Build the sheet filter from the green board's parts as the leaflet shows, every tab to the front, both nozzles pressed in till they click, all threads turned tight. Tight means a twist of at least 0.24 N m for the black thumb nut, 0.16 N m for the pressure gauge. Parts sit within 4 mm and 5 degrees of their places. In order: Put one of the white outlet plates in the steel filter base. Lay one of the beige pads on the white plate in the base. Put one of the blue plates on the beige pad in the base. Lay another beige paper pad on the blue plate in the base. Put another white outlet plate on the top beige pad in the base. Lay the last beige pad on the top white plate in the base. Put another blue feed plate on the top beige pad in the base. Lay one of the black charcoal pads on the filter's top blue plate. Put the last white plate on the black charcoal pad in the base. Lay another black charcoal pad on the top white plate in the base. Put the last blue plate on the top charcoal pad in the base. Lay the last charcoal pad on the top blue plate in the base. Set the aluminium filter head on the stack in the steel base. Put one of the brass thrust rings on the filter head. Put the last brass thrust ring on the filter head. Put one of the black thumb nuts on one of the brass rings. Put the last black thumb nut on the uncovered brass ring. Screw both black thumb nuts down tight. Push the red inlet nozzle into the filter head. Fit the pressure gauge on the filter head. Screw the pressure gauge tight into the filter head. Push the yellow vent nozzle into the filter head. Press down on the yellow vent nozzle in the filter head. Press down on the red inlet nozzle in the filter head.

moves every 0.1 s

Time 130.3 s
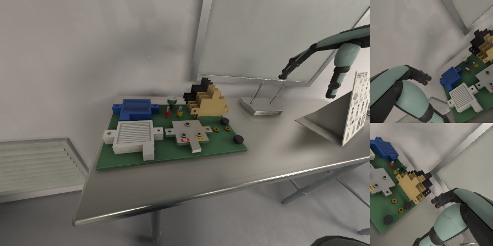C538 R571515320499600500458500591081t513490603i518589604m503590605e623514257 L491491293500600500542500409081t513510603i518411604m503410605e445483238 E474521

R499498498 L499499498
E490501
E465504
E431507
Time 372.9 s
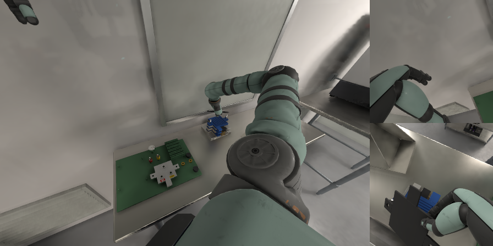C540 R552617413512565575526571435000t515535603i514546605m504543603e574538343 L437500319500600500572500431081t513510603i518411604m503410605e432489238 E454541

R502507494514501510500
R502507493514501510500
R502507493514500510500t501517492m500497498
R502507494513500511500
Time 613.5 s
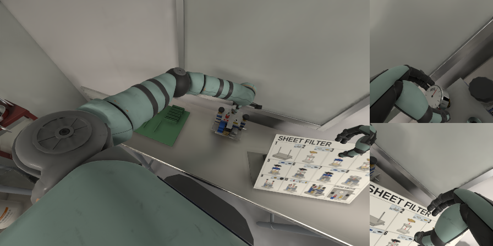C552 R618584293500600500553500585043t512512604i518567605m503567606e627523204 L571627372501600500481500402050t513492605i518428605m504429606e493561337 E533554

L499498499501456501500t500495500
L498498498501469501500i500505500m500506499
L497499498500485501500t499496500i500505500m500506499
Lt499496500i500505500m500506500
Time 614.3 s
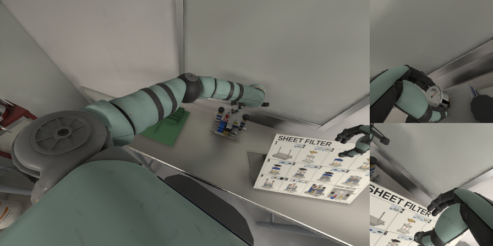C552 R618584293500600500553500585043t512512604i518567605m503567606e627523204 L571627372500600501497501400037t513486604i518436605m503436605e501562331 E533554

L497499498499547500500t501484497i500510498m500506498
L497498498499554500500t500486497
L497498499499556500500t500486497i499511498m500508498e467498517
L497498499499554499500
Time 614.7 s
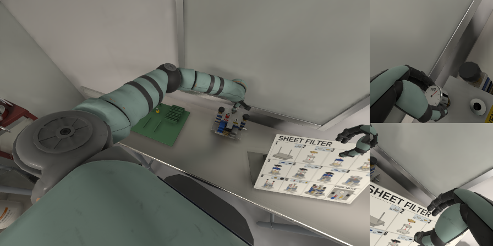C552 R618584293500600500553500585043t512512604i518567605m503567606e627523203 L571627371499600500426499433035t514484604i518436605m503436605e486560341 E533554

L497498499499549499500
L497498499500545499500
L497498500500541499500
L497498500499536500500t499488498i500510499m501507499
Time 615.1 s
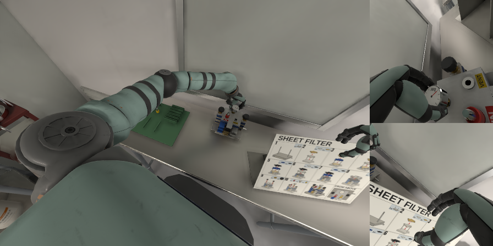C552 R618584293500600500553500585043t512512604i518567605m503567606e627523203 L571627371499600501400499492035t514484604i517436605m503436605e482565341 E533554

L497498499499525499500t499494499i500504499m500503499
L498498499499511499500t499500500i500499500m500499500
L498498500500492500500t500501500
L498498499500475500500t500501500i500498500m500498500
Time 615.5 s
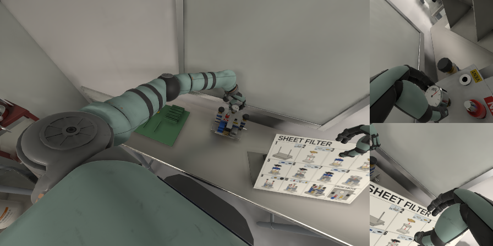C552 R618584293500600500553500585043t512512604i518567605m503567606e627523203 L571627372500600501400500496039t513486604i518434605m503435605e485568340 E533554

L498498499500464500500t500502500i500498500m500498500
L498498499500459500500t500504500i500496500m500496500
L499499498500456500500t500506500i500494500m500494500
L500499499500450499500i500494500e516496495
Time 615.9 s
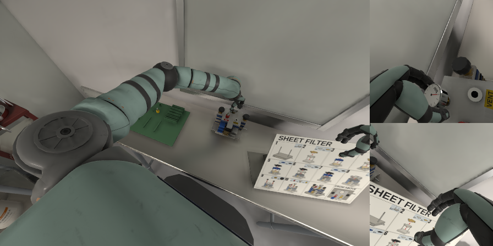C552 R618584293500600500553500585043t512512604i518567605m503567606e627523203 L571627371499600500422499438048t513490604i518429605m503430605e483559343 E533554

L501498499500445499500t499503500i500498500m501498500
L501498500500442499500
L500498500501444500500t499495500i500503500m501503500
L499498499501453501500t500494500i500505500m500505500
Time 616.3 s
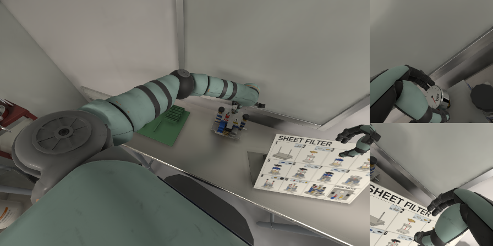C552 R618584293500600500553500585043t512512604i518567605m503567606e627523203 L571627372501600500493500400048t512490604i518429605m504430605e496561335 E533554

L498498498501465501500i500505500m500505500
L498498498500480501500t500496500i500505500m500505500
Lt500501500i500505500m500505500
L497499499500499500500i500505500m500505500
